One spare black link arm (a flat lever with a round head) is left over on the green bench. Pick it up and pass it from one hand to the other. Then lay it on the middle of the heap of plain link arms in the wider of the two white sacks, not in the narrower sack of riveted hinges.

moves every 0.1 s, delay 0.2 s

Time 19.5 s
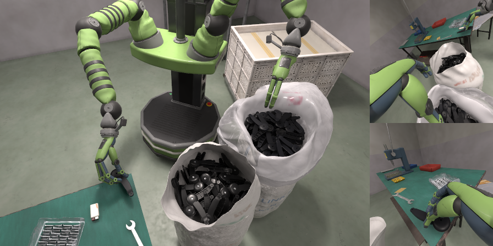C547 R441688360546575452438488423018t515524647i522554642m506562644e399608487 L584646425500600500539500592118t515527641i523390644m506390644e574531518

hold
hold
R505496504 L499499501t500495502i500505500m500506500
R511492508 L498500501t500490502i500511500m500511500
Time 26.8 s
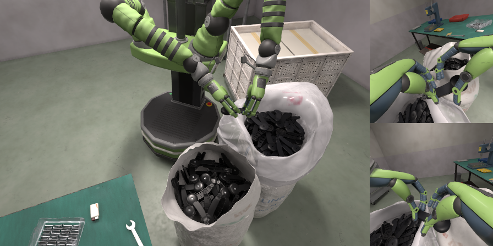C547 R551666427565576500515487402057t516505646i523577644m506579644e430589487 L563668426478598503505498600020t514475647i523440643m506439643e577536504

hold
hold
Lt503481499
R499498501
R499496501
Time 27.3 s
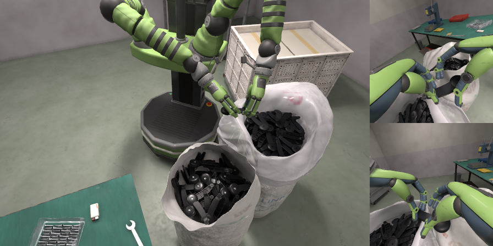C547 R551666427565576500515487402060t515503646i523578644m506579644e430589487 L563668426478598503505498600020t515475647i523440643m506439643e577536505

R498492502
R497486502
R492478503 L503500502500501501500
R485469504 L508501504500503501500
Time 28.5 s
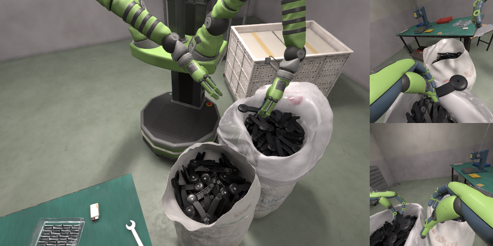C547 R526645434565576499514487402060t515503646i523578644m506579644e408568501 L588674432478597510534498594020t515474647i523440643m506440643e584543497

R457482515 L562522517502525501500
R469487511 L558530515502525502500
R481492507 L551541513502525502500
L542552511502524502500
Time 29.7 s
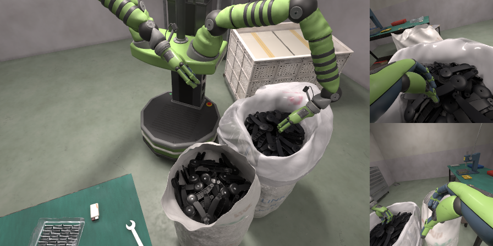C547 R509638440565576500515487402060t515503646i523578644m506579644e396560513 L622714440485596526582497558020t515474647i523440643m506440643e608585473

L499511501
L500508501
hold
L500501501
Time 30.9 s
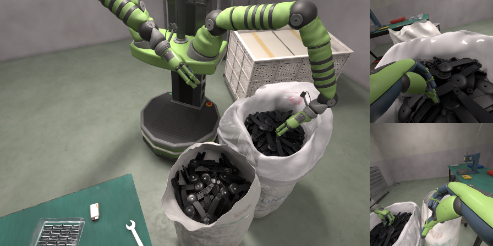C547 R509638440565576500515487402060t515503646i523578644m506579644e396560513 L621719440485596525582497558024t515476647i523438644m506438644e609589472

Lt500511500i500493500m500492500
Lt500512500i500494500m500491500
Lt499511499i500497500m499492500
Lt499507499m499495500
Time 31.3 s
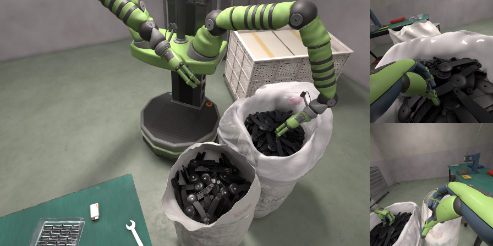C547 R509638440565576500515487402060t515503646i523578644m506579644e396560513 L621719440485596525582497558038t516485647i523432644m507431643e609589472

Lt499501500
Lt500497500m500498501
Lm500499501
Lt500497500m500500501
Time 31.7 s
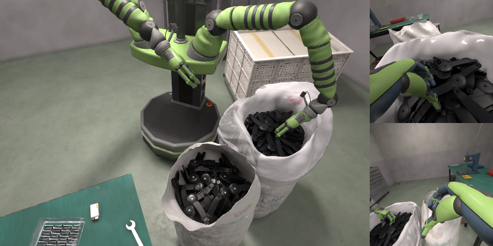C547 R509638440565576500515487402060t515503646i523578644m506579644e396560513 L621719440485596525582497558045t515489646i523432644m506427643e609589472

hold
Lm500501501
L500498501
L500497501m501501501
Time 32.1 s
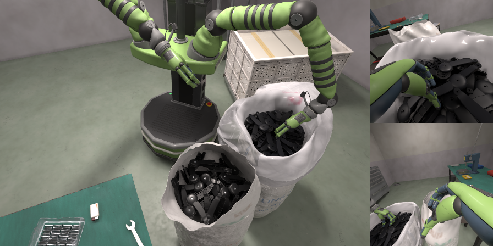C547 R509638440565576500515487402060t515503646i523578644m506579644e396560513 L621719440485596525582497558041t515486646i523432644m506428644e609589472

L500493501
L499488501m500501500
L499479500
L500470500m500502499
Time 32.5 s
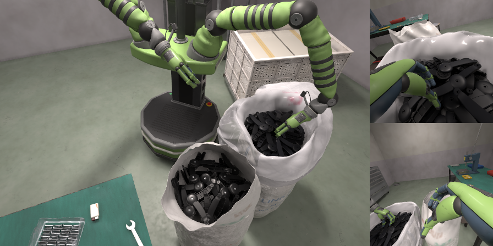C547 R509638440565576500515487402060t515503646i523578644m506579644e396560513 L622717440485596525582497558040t515486646i523432644m506429644e609588472

L500460499t500507499i500494500m500496499
L501450498t500512499i500489500m500490500
L502442496t500511499i500490500e484465509
L502437495t500507499m500495500
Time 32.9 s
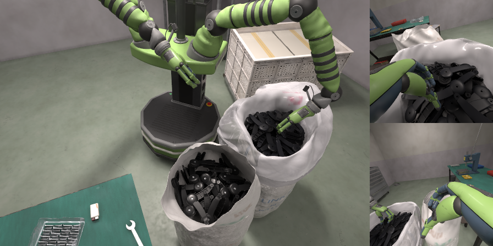C547 R509638440565576500515487402060t515503646i523578644m506579644e396560513 L622704440486596525581497558056t515494646i523423644m506423644e606580475

L503434494
L504433494
L504435494
L504440494
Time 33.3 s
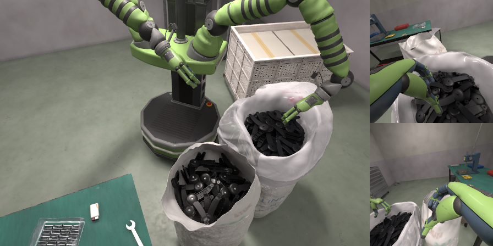C547 R509638440565576500515487402060t515503646i523578644m506579644e396560513 L623686438486596525582497558063t515498645i523420644m506420644e601568479

L503451495
R499499501 L502464496
L501478499
L500488500
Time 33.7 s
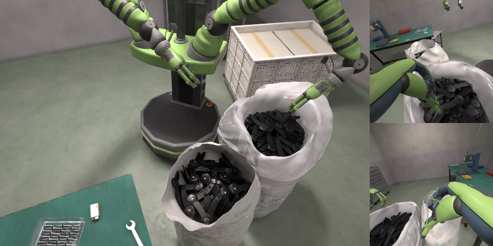C547 R509638440565576500515487402060t515503646i523578644m506579644e396560513 L624669436486596525582497558063t515498645i523420644m506420644e597561483

hold
hold
hold
hold
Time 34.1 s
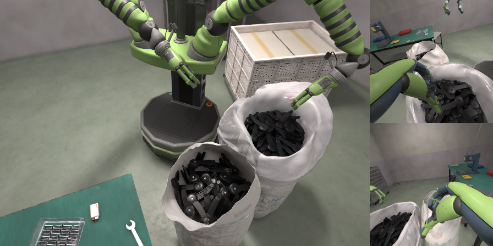C547 R509638440565576500515487402060t515503646i523578644m506579644e396560513 L624666435486596525582497558063t515498645i523420644m506420644e597560484

hold
hold
hold
hold
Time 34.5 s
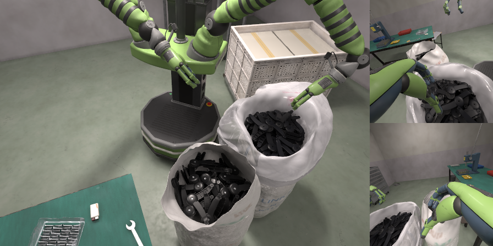C547 R509638440565576500515487402060t515503646i523578644m506579644e396560513 L624666435485596525582497558063t515498645i523420644m506420644e597560484

hold
hold
hold
hold
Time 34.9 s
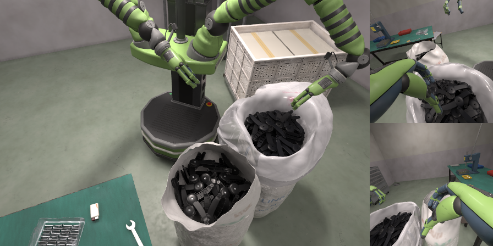C547 R509638440565576500515487402060t515503646i523578644m506579644e396560513 L624666435485596525582497558063t515498645i523420644m506420644e597560484

done
